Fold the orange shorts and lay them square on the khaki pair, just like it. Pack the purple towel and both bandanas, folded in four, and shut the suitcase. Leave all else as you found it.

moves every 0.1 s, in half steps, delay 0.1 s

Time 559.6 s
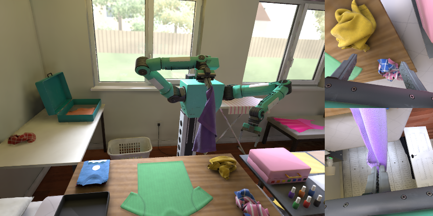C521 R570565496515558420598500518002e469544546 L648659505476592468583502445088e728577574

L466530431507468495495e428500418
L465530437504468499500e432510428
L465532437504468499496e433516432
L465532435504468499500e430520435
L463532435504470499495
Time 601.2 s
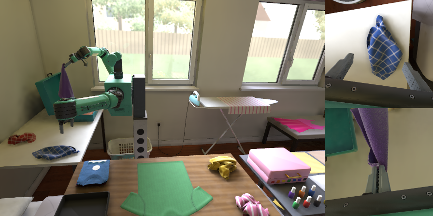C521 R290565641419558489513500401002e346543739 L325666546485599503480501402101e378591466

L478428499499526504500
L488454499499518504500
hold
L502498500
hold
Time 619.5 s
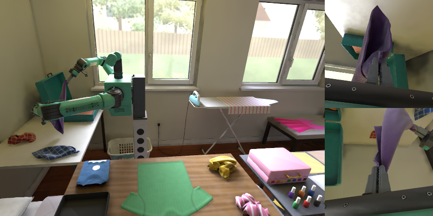C521 R286602645441575470546500411002e340566752 L273663589488563577401499485004e346604486

R497532530507474487500 L520442447482500496500
R494542525509474488500e505528515 L528438455480500496500e527434488
R493554521511474488500e496522507 L540432466478500497500e530426492
R492560517513474488500 L546426469476500497500e530426494
R492562517513472488500 L546426469474500496500e529430498
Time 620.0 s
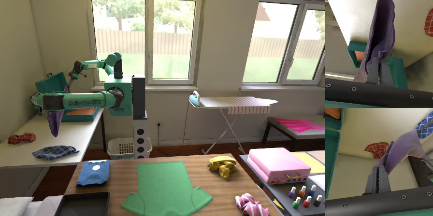C521 R284615653460585464567500426002e343575758 L281645576490577564401499485004e354587481

R492560519513472488500 L546428469474502496500e531436499
R492558519513474488500 L543432473478502497500e528444502
R495536511508484493500 L529456482486500497500
L512484492494500499500
hold
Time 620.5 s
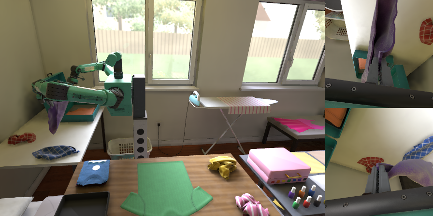C521 R282628657475590465580499441002e340580758 L290630570492587549401500485004e363572480

hold
hold
hold
R504498499
R505498497
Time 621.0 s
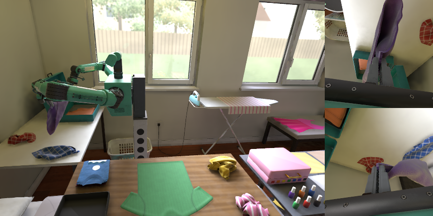C521 R282628657475590466580500440002e340580758 L290630570492587549401500485004e362572480

hold
hold
hold
hold
hold
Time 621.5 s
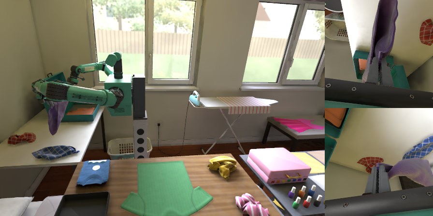C521 R282628657475590466580500440002e340580758 L290630570492587549401500485004e362572480

hold
hold
hold
hold
hold
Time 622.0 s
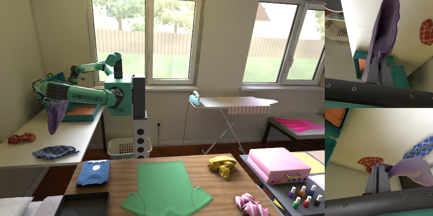C521 R282628657475590466580500440002e340580758 L290630570492587549401500485004e362572480

hold
hold
hold
hold
hold
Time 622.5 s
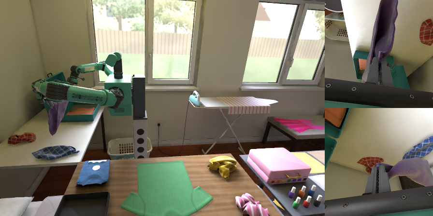C521 R282628657475590466580500440002e340580758 L290630570492587549401500485004e362572480

hold
hold
hold
hold
hold
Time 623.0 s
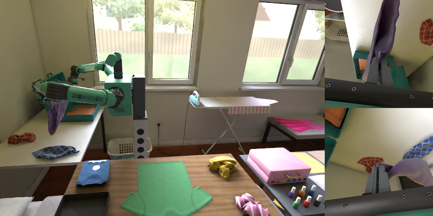C521 R282628657475590466580500440002e340580758 L290630570492587549401500485004e362572480

R504516493498506502500 L500460510508494502500
R505536485497512503500 L499420522514486503500e512482501
R506546481495514505500 L500402527516484503500e516472503
R506546481495514505500 L500402527516484503500e513472505
R504544480495514505500 L498404526516484503500e511476505
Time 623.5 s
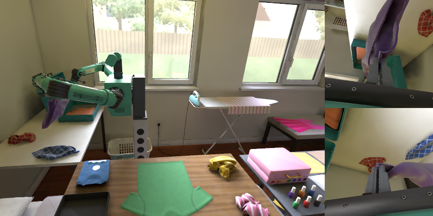C521 R283635654470589465575500434002e338581757 L290615574486582556403499477004e365568480

R505546477495516505500 L496404528516484503500e508474508
R512542456494514507500 L496412538516484503500e503472513
R519540431494510507500 L495416550517484506500e500468520
R525538415494508507500 L496418554517484508500e497466524
R523538413495508505500 L495420552515484507500e496464526
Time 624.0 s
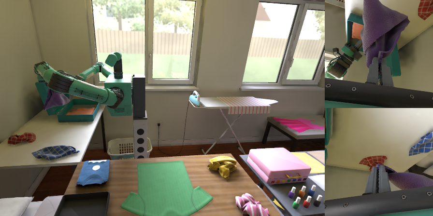C521 R285647642461585466567501426002e330582751 L288592584474573564407500463004e367560483

R525536415495508505500 L494418554515484507500e495462530
R523534423495508505500 L495424550515486507500e497464530
R515522452 L499452533509490504500
R508508483498502502500 L503480513
R502502500 L504492501
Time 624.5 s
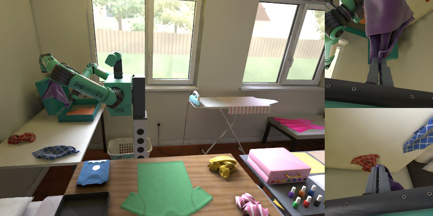C521 R290655624456582464563500422002e315583733 L286576596464565567412500452004e368551490

hold
hold
hold
hold
hold
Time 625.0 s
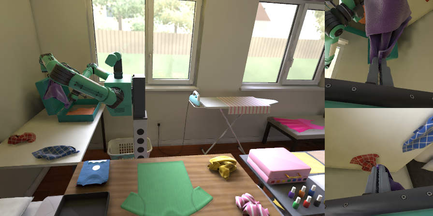C521 R290655624455582464563500422002e315584733 L286576596464565567412500452004e368550490

hold
hold
hold
hold
hold
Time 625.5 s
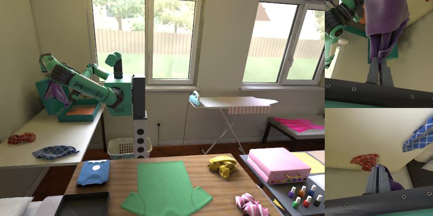C521 R290655624455582464563500422002e315584733 L286576596464565567412500452004e368550490

hold
hold
hold
hold
hold
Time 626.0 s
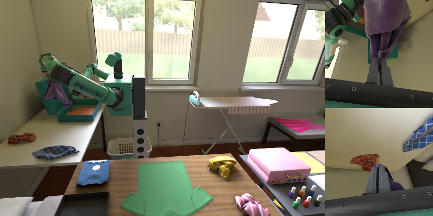C521 R290655624455582464563500422002e315584733 L286576596464565567412500452004e368550490

hold
hold
hold
hold
hold
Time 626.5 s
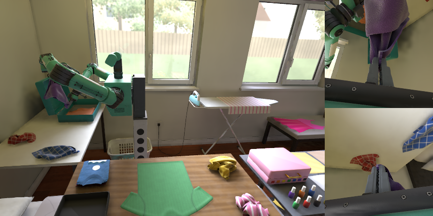C521 R290655624455582464563500422002e315584733 L286576596464565567412500452004e368550490

hold
hold
hold
hold
hold
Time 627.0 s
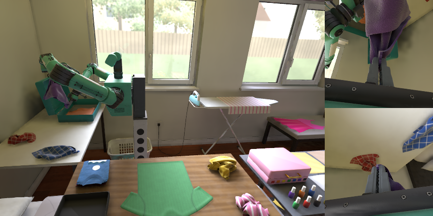C521 R290655624455582464563500422002e315584733 L286576596464565567412500452004e368550490

hold
R493492539505498497500 L506530481496506499500
R484484574508494493500 L509564461491512496500
R478478591508492492500 L509584451487516493500e490548471
R478476589508494492500 L510586453487518493500e491542477
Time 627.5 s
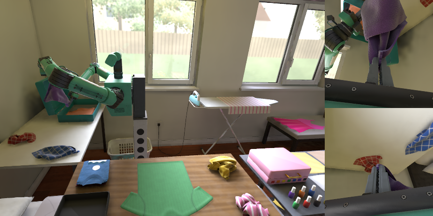C521 R288653633459584465565500424002e319583739 L287584591468568566410499457004e367555487

R481474588508494492500 L510586453487516493500e492540480
R481474584510494492500 L511584451485516495500e492538482
R482466564510494492500 L511588459481516494500e488530491
R487456542508494493500 L513592468479516495500e484520500
R487452530508496493500 L514594472477516495500e478516507
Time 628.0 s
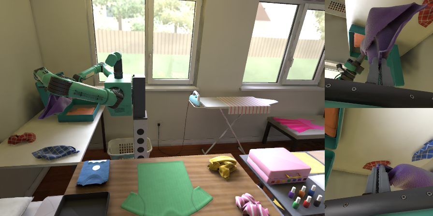C521 R283647652467589469569500428002e334583755 L289605580481577560405500470004e366564482

R490450528508496493500 L516592473477516495500e478514507
R492450529508496493500 L516594473477516495500e475516511
R492454529507496495500 L514584474479514495500e475514511
R494470519505496497500 L510552484484510497500
L506518493
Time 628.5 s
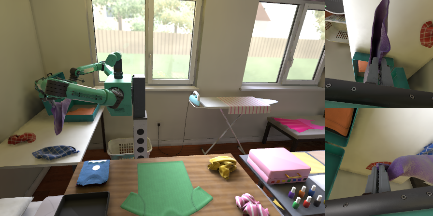C521 R279634660474593473572501431002e338579757 L292631573493590544401500485003e361568483

L502500498
hold
hold
hold
hold
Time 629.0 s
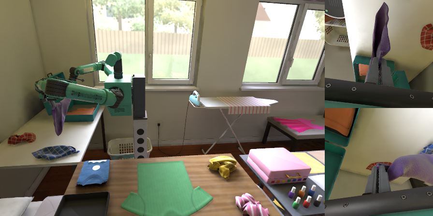C521 R279633661474593473573501432002e338579757 L292632572494590543401500486003e360568483

hold
hold
hold
hold
hold
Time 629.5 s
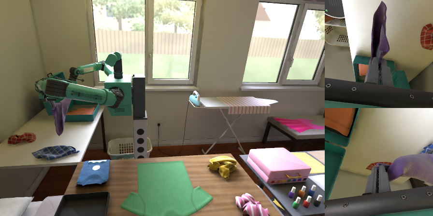C521 R279633661474593473573501431002e338579757 L292632572494590543401500485003e360568483

hold
hold
hold
hold
hold
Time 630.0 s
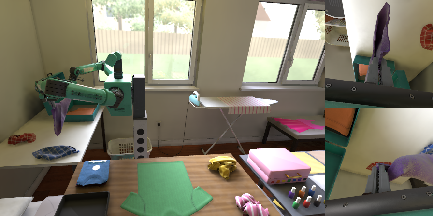C521 R279633661474593473573501431002e338579757 L292632572494590543401500485003e360568483

hold
hold
hold
hold
hold
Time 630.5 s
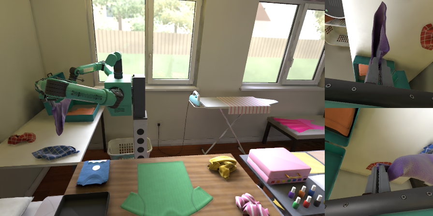C521 R279633661474593473573501431002e338579757 L292632572494590543401500485003e360568483

hold
hold
hold
hold
hold
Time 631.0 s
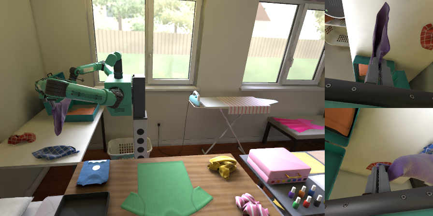C521 R279633661474593473573500431002e338579757 L292632572494590543401500485003e360568483

hold
hold
hold
hold
hold
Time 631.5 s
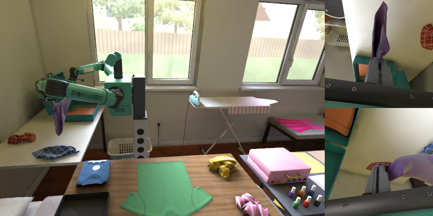C521 R279633661474593473573501431002e338579757 L292632572494590543401500485003e360568483

hold
R508464481492498507500 L490532516510500502500
R515428462485496511500 L478564534520500502500
R517408451482494515500 L473582539524500503500e460564505
R518408449482494515500e504474493 L473580539524500503500e463564508
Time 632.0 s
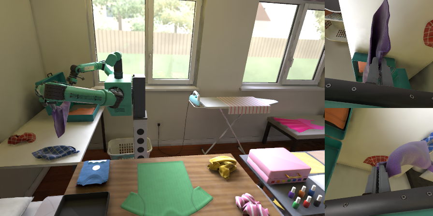C521 R280626657471590468574500432002e339578757 L290639576493587548401500485003e357574483

R519408451482494515500e504472491 L474580541524500503500e463570508
R521410451482492515500e502476490 L474576541524498503500
R522424447482490515500e496482489 L480562543520498504500
R525436442485490513500e491478484 L484550546518500504500
R528444441485490511500 L488542546518500504500
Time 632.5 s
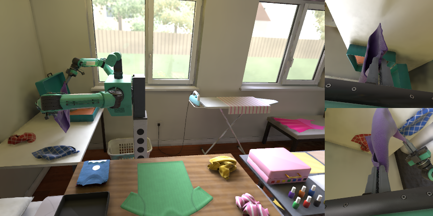C521 R285602643462579452578500438002e340572755 L282660588490575566401500485003e348590485

R530442439483490511500 L488542546518500504500
R528442437483490513500 L488540546516500503500
R527446442485490511500 L489536543514500503524
R518466465490494508500 L494524525510498502500
R509486488
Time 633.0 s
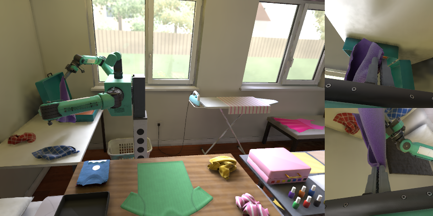C521 R291588627459568439583500444002e337566750 L278671599489565575401500485016e342605490

L502498500
R504498501500498500500 L502498500500500500527
L502498500
hold
hold
